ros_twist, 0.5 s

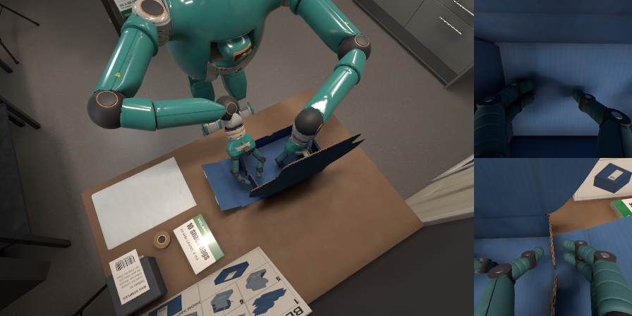R 575 -129 68, 73 3 -68, 3 -100 -2, 28, tips 0 -23 145, 12 21 146, -12 24 148. L 564 36 19, 5 -1 -100, -4 -100 0, 60, tips 0 39 145, 12 -38 146, -12 -37 146. Base. Camera 782 -291 808, -36 18 -92, 42 91 1

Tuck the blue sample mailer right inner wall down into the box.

right_twist: {linear: {x: -0.028, y: -0.088, z: 0.081}, angular: {x: 0.26, y: 0.58, z: 0.07}}
right_gripper: {position: 0.028}
right_thumb: {thumb_x: 0.000, thumb_y: 0.000, thumb_z: 0.000}
right_index: {index_x: 0.000, index_y: 0.000, index_z: 0.000}
right_middle: {middle_x: 0.000, middle_y: 0.000, middle_z: 0.000}
left_twist: {linear: {x: -0.001, y: 0.000, z: -0.004}, angular: {x: 0.00, y: 0.00, z: 0.00}}
left_gripper: {position: 0.060}
left_thumb: {thumb_x: 0.000, thumb_y: 0.000, thumb_z: 0.000}
left_index: {index_x: 0.000, index_y: 0.000, index_z: 0.000}
left_middle: {middle_x: 0.000, middle_y: -0.003, middle_z: 0.001}
cmd_vel: {linear: {x: 0.000, y: 0.000}, angular: {z: 0.000}}
